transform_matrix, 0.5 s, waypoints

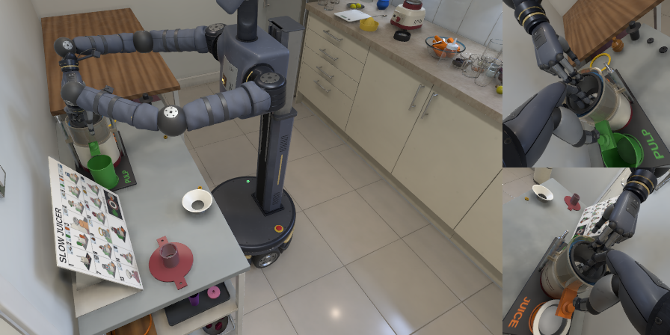R 645 -213 980, 1 0 -100, 12 99 0, 53, tips 15 12 125, 24 81 126, 6 78 125, -10 40 66, -21 39 59. L 645 -74 980, 1 0 -100, -13 99 0, 53, tips 15 -12 125, 24 -81 125, 6 -79 125, -10 -40 66, -21 -39 59. Base. Camera 560 1033 1718, -34 -63 -69, -90 44 4
right matrix: -0.993 0.118 0.012 0.645 0.118 0.993 0.000 -0.213 -0.012 0.002 -1.000 0.980; gripper: 0.053; thumb: 0.015 0.012 0.125; index: 0.024 0.081 0.126; middle: 0.006 0.078 0.125; ring: -0.010 0.040 0.066; little: -0.021 0.039 0.059
left matrix: -0.992 -0.128 0.013 0.645 -0.128 0.992 0.003 -0.074 -0.013 0.001 -1.000 0.980; gripper: 0.053; thumb: 0.015 -0.012 0.125; index: 0.024 -0.081 0.125; middle: 0.006 -0.079 0.125; ring: -0.010 -0.040 0.066; little: -0.021 -0.039 0.059
base: 0.000 0.000 0.000

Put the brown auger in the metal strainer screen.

right matrix: -0.936 0.351 0.012 0.631 0.351 0.936 -0.003 -0.238 -0.012 0.001 -1.000 1.036; gripper: 0.054; thumb: 0.015 0.013 0.125; index: 0.023 0.081 0.125; middle: 0.006 0.082 0.126; ring: -0.010 0.041 0.066
left matrix: -0.941 -0.338 0.011 0.638 -0.338 0.941 0.006 -0.042 -0.013 0.002 -1.000 1.056; gripper: 0.054; index: 0.024 -0.082 0.125; middle: 0.006 -0.082 0.126
